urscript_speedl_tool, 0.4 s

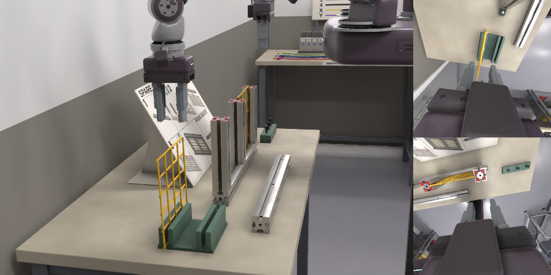R 165 189 1633, 0 100 0, 25 0 97, 36. L -82 270 1107, 1 100 1, 97 0 -25, 36. Base. Camera 537, -1 28 96, 100 3 0

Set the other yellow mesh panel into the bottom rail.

speedl(in_tool([0.000, 0.000, 0.000, 0.00, 0.00, 0.00]), a=5) # right
rq_move(157) # right
speedl(in_tool([-0.034, -0.005, 0.063, 0.00, 0.00, 0.00]), a=5) # left
rq_move(158) # left
set_base([0.000, 0.000, 0.000])
